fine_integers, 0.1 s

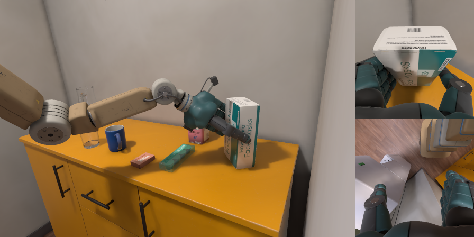R 291 -337 248, 0 0 -100, 0 100 0, 156, tips 0 -96 181, 43 93 184, 14 93 184, -14 93 184, -43 93 184. L 724 396 124, 82 -5 -57, -6 -100 -1, 118, tips 0 74 181, 43 -69 184, 14 -69 184, -14 -69 184, -43 -69 184. Camera 423 -220 396, 18 93 -32, 97 -21 -8
29058,-33671,24789,2,-31403,31,15640,0,-9582,18063,4273,9285,18368,1425,9285,18368,-1424,9285,18368,-4273,9285,18368,72408,39625,12412,27629,-953,14512,11801,0,7434,18125,4273,-6947,18355,1425,-6947,18355,-1424,-6948,18355,-4273,-6946,18355

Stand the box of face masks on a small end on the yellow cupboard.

29066,-33678,24782,0,-31414,19,15640,0,-9581,18064,4273,9284,18368,1424,9284,18368,-1425,9284,18368,-4273,9284,18368,72401,39623,12507,27621,-953,14529,12062,0,7633,18125,4273,-7147,18355,1424,-7147,18355,-1424,-7148,18355,-4273,-7146,18355
